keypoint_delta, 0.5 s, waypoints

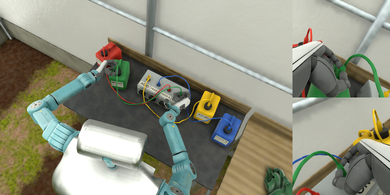R 232 1344 719, -7 38 92, 100 -2 8, 3, tips 17 33 107, 18 58 108, 7 45 62. L -124 1307 848, 91 40 10, 9 3 -99, 3, tips 18 -34 106, 18 -58 108, 7 -45 62. Base. Camera 2305, 2 89 45, 100 -3 0

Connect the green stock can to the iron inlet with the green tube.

R499508500505500500496500500t500506497i501494496m500499500 L500508500500500504501500495t500493497i501507496m500500500 B500500500
